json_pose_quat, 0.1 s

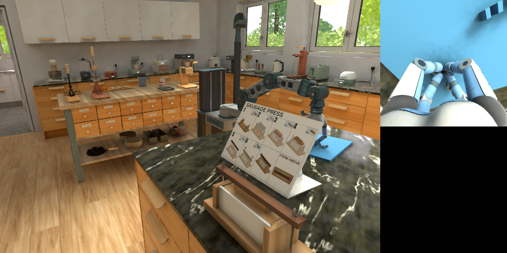R 739 38 28, 0 0 -100, 85 53 0, 14, tips 0 -17 156, 16 0 156, 0 16 156, -16 0 156. Base. Camera 1533 -1114 553, -84 45 -32, 48 88 -3
{"arm": {"position": [0.739, 0.038, 0.028], "rotation": [0.002, 0.484, 0.875, -0.001], "gripper": 0.014, "thumb": [0.000, -0.017, 0.156], "index": [0.016, 0.000, 0.156], "middle": [0.000, 0.016, 0.156], "ring": [-0.016, 0.000, 0.156]}, "base": [0.000, 0.000, 0.000]}

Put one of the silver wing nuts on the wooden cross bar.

{"arm": {"position": [0.735, 0.033, 0.037], "rotation": [0.006, 0.489, 0.872, 0.004], "gripper": 0.000, "thumb": [0.000, -0.008, 0.151], "index": [0.001, 0.000, 0.148], "middle": [0.000, 0.001, 0.148], "ring": [-0.001, 0.000, 0.148]}}
